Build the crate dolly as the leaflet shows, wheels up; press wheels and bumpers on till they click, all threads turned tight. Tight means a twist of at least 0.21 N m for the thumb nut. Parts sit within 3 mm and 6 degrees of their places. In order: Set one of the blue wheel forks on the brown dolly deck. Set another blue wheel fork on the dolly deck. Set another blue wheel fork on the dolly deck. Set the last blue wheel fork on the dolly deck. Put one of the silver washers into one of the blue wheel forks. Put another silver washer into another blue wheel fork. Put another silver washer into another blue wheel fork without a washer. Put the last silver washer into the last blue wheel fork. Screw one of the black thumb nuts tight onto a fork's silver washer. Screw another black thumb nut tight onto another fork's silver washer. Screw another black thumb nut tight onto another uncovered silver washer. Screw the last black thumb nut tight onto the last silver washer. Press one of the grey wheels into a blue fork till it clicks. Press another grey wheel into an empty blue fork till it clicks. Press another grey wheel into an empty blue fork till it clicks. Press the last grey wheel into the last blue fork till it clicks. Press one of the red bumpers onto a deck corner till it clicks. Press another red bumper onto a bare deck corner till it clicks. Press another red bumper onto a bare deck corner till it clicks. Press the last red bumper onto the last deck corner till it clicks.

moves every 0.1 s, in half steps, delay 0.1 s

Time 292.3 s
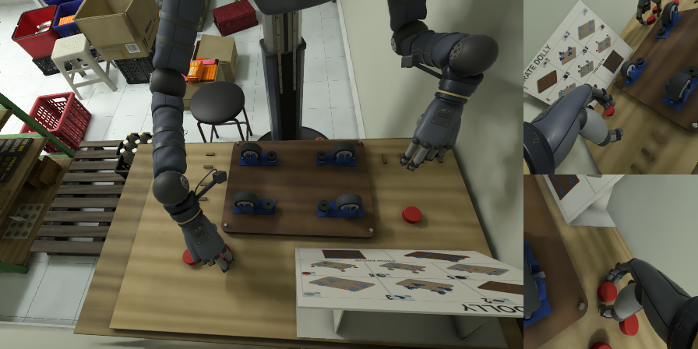C560 R457669292499600500552500415047t515515624i524578626m506578625r490540566l478539560e426617389 L576641339500600500549500587047t516484624i524423626m506422626r490460566l479461560e595628428

Rt500504500i500494500m500496500
Rt500504500i500494500m500496500
Rt500504500i500494500m500496500
Rt500504500i500497500m500496500
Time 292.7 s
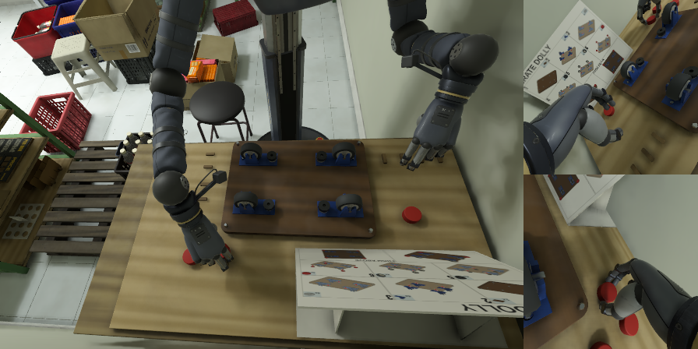C560 R457669292499600500552500415038t515519624i524571626m506573625r490540566l478539560e426617389 L576641339500600500549500587047t516484624i524423626m506422626r490460566l479461560e595628428

Rt500499500i499500499m500495500
Rt500506499i499496499m500498499r500500499
Rt501513497i499492498m500496498r500500497l501500497
Rt501514498
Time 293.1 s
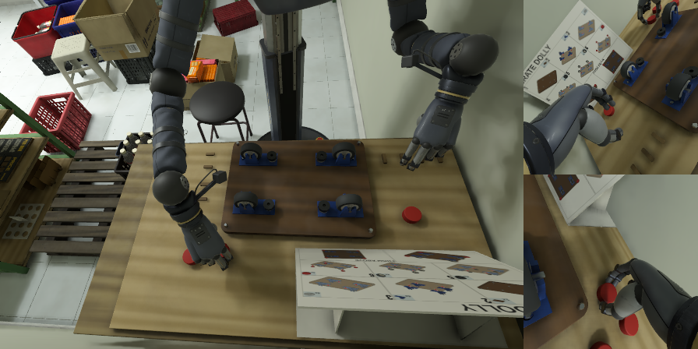C560 R457669292499600500552500415036t515519624i524570625m506571625r490540565l479539559e426617389 L576641339500600500549500587047t516484624i524423626m506422626r490460566l479461560e595628428

Rr500500497
Rm500495499r500500497l501500497
Rt501513498i499493499r500500497
Rr500500497l500500498
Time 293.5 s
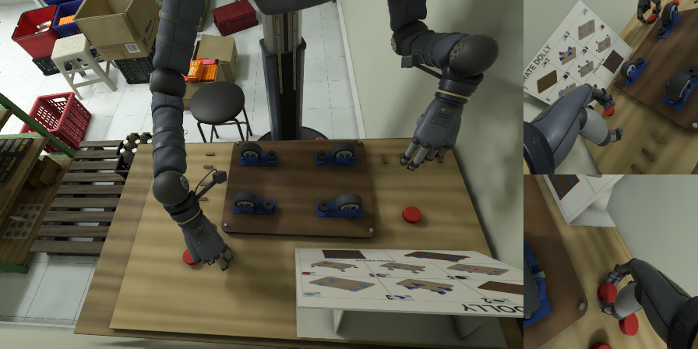C560 R457669292499600500552500415035t515520624i524569625m506571625r490540561l479539556e426617389 L576641339500600500549500587047t516484624i524423626m506422626r490460566l479461560e595628428

Ri499492499r500500497l500500498
R500486504t501514497i499492498l500500498
R502462508m500494498r500501498l500501498
R505450526t501515497i499492498
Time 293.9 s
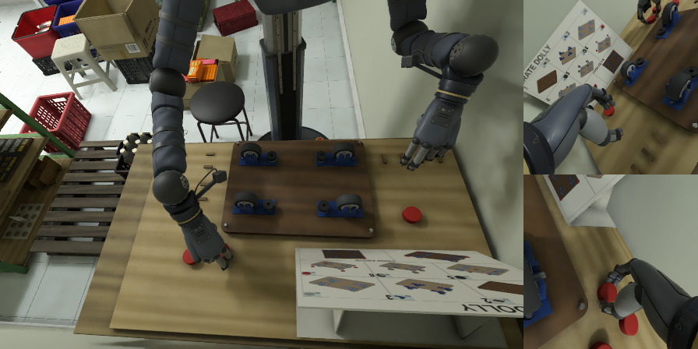C560 R457666293499600500552500415035t515520624i524569626m506571625r491540558l479539553e425617390 L576641339500600500549500587047t516484624i524423626m506422626r490460566l479461560e595628428

R508452554l500501499
R511472568t501516496i499491498m500494498r499501499l500501499
R511496564t501517496m500493498
R508508546r499501499l500501499
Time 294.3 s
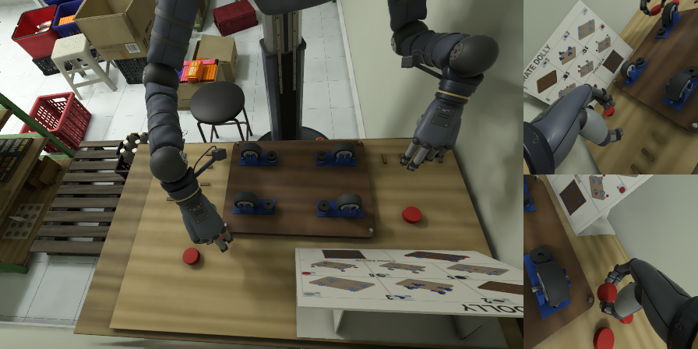C560 R459659306499600499552500414035t515520624i524569625m506571625r490541557l478541551e418618400 L576640339500600500549500587047t516484624i524423626m506422626r490460566l479461560e595628428

R503506518502500500500r500502499
R500502502
hold
hold
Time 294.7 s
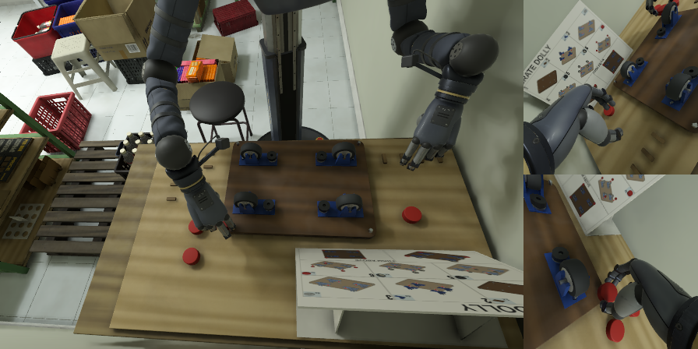C560 R459660308499600500552500414034t515521624i525569625m506571625r490543556l478542551e418618402 L576641339500600500549500587047t516484624i524423626m506422626r490460566l479461560e595628428

hold
R500500500
R500502500
R502504500
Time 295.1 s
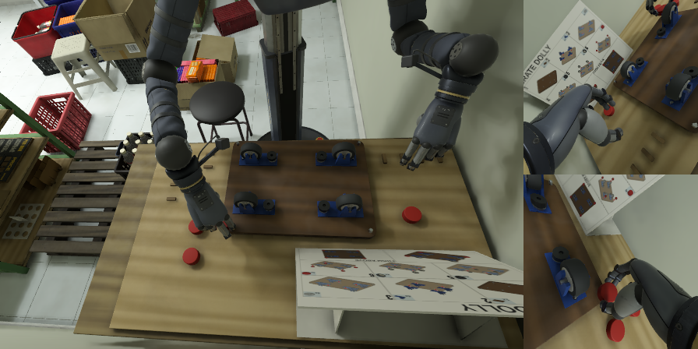C560 R459660308499600500552500414034t515521624i525569625m506571625r490543556l478542551e418618402 L576640339500600500549500587047t516484624i524423626m506422626r490460566l479461560e595628428

R502508500
R500510500
R500510502
R502510502
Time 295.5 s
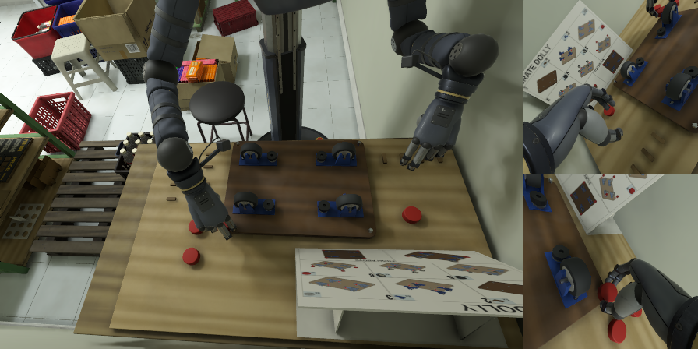C560 R459661308499600500552500414034t515521624i525569625m506571625r490543556l478542551e418619402 L576641339500600500549500587047t516484624i524423626m506422626r490460566l479461560e595628428

R500510500
R500512500
R500510500
R500506500
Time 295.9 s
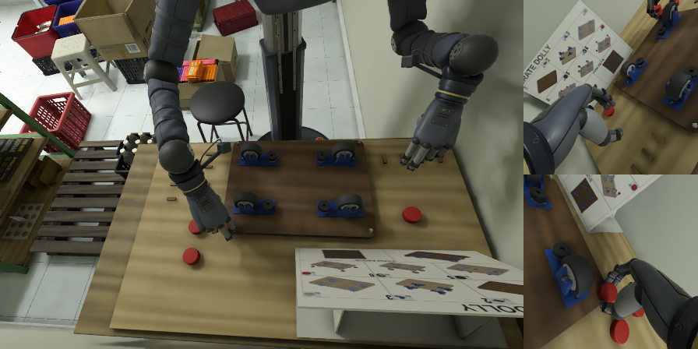C560 R459664309499600500552500414034t515521624i525569625m506571625r490543556l478542551e419619403 L576641339500600500549500587047t516484624i524423626m506422626r490460566l479461560e595628428

Rt503517496i498491498
hold
hold
R500500500t501511498i499494499m500495499
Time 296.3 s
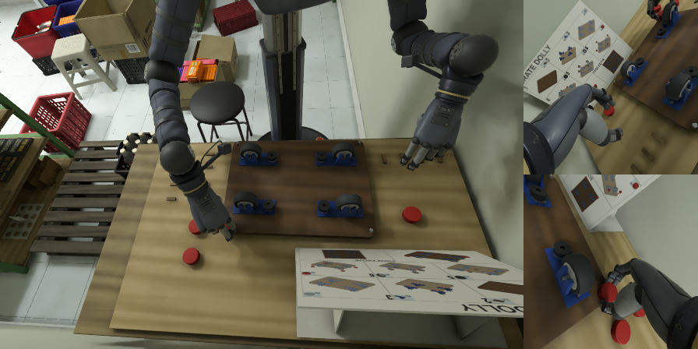C560 R459664308499600500552500414034t516521624i524569625m506571625r490543556l478542551e419619403 L576640339500600500549500587047t516484624i524423626m506422626r490460566l479461560e595628428

R500498500t500503500i500498500m500499500
R500496500t499499500i500501500m500501500
R500494500t499498500i500502500m500502500
R498482500500500498500t500497500i500503500m500504500
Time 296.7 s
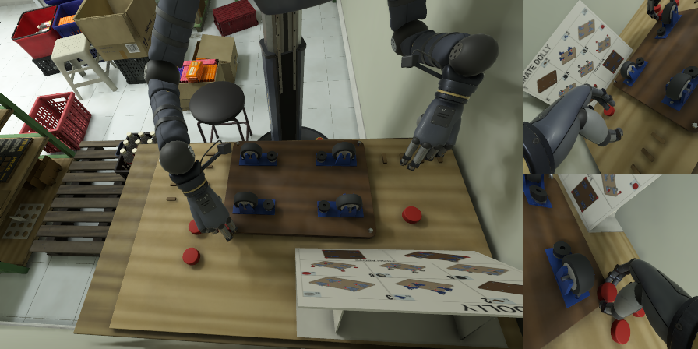C560 R459664308499600500552500414038t515519624i524571626m506572625r490543556l478542551e419619403 L576641339500600500549500587047t516484624i524423626m506422626r490460566l479461560e595628428

R498472502t500495500i500507500m500505500r500500501l500500501
R498478502t500496500i500507500r500498504l500498504
Rt500498500m500503500r500499503l500499503
Rr500498506l501498505
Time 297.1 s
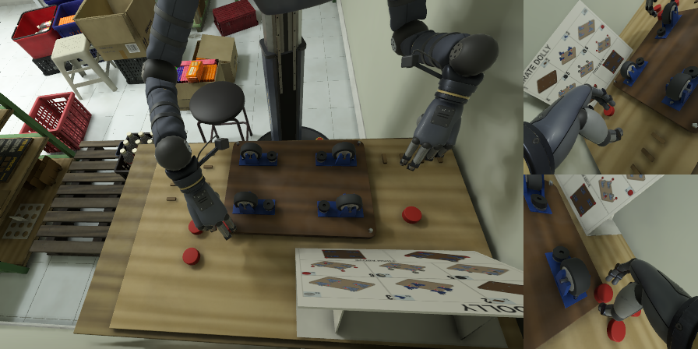C560 R459659309500600500552500414049t515514624i524578626m506578625r490541559l478540554e417618402 L576640339500600500549500587047t516484624i524423626m506422626r490460566l479461560e595628428

Rl501500503
Rt500505500i499495500m500496500r500499506l501499505
Rt500513500i499487500m500488500
Ri500487500m500488500
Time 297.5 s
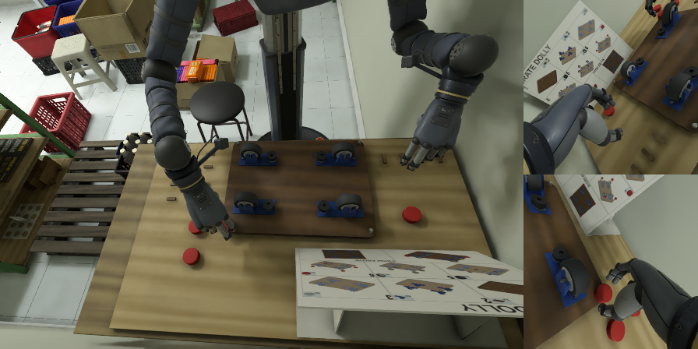C560 R459660309500600500552500414039t515519624i524573626m506574625r490540566l479539559e417618402 L576640339500600500549500587047t516484624i524423626m506422626r490460566l479461560e595628428

Rt500511500m500488500
Rt500503500i500494499m500495500
Rt500503500m500496500
Rt500499500i500499500m500499500
